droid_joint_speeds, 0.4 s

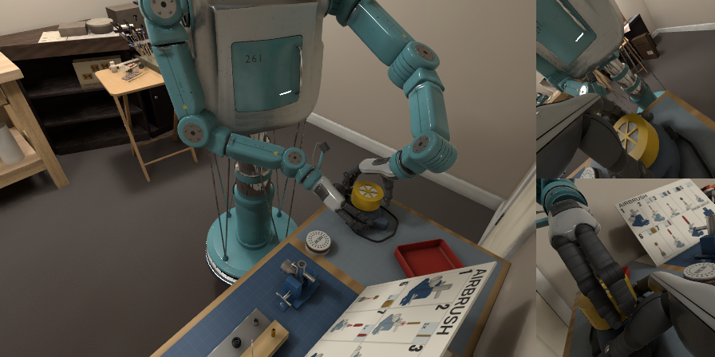R joints 17 -2 -58 72 -55 -28 147, 450 145 32, 33 85 -42, 93 -36 0, 96, tips 15 -12 123, 21 106 124, 4 106 125. L joints 69 19 -79 54 101 -98 -121, 451 149 84, 0 0 -100, 90 43 0, 91, tips 15 7 124, 21 -100 125, 5 -100 125. Torso joints 384. Base. Camera 900 -332 656, -69 30 -66, 38 92 2

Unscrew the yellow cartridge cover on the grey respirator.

[0.00, 0.00, 0.00, 0.00, 0.00, 0.00, 0.00, 0.16, 0.000, 0.028, 0.003, 0.000, -0.031, 0.002, 0.000, -0.034, 0.000, 0.00, 0.00, 0.00, 0.00, 0.00, 0.00, 0.00, 0.31, 0.000, -0.037, 0.000, 0.000, 0.033, -0.002, 0.000, 0.037, 0.000, 0.000, 0.000, 0.000, 0.000]
